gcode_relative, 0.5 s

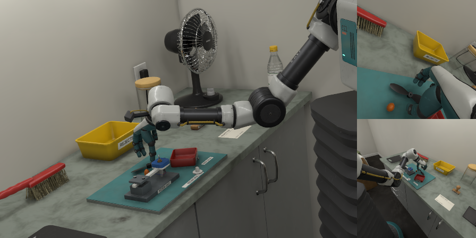R 577 -410 57, 3 1 -100, 39 -92 0, 50, tips 15 14 124, 24 79 125, 6 80 125, -10 41 63, -21 39 57. Base. Camera 709 1344 742, -13 -94 -31, -97 18 -14

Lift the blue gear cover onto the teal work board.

G91 G1 X-12.9 Y56.9 Z55.6 A-0.6 B0.9 C13.9 S50.1
M100 (middle) 1.0 0.0 0.0
M100 (ring) 0.0 -1.2 1.6
